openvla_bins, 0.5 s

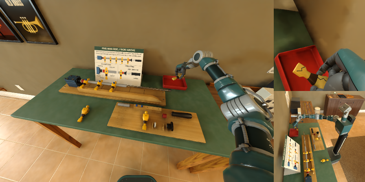R 329 -114 716, 9 70 71, -40 -63 67, 11, tips 15 29 124, 15 64 125, 7 45 63, -10 43 56, -22 41 51. Base. Head 0 44. Camera 529, 0 -72 -70

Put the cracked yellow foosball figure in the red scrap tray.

126 126 154 132 177 170 0 128 128 128 128 128 128 128 128 128 128 128 128 128 128 128 128 128 128 128 128
